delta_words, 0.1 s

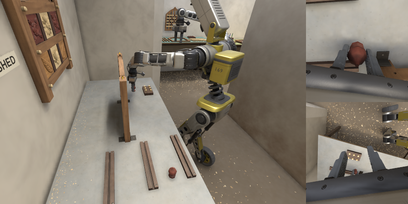R 219 254 1404, 0 100 1, 67 1 -74, 46. L -152 623 1220, -1 100 0, -8 0 -100, 37. Base. Camera 695, 1 53 85, 100 -3 0

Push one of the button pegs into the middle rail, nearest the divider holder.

R right 0 L right 9 up 18 near 5 tipnear 1 cw 8 tipleft 1 close 10 B500500500
